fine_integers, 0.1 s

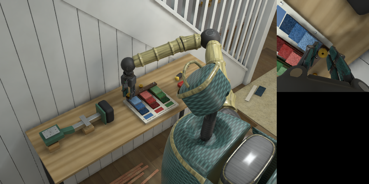R 701 -219 76, 0 0 -100, 97 26 0, 36. Camera -238 686 1289, 51 -53 -68, -72 -69 1
70087,-21868,7644,19155,24899,-21,3613

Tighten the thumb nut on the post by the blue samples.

70120,-21933,7764,13378,28423,-9,3615
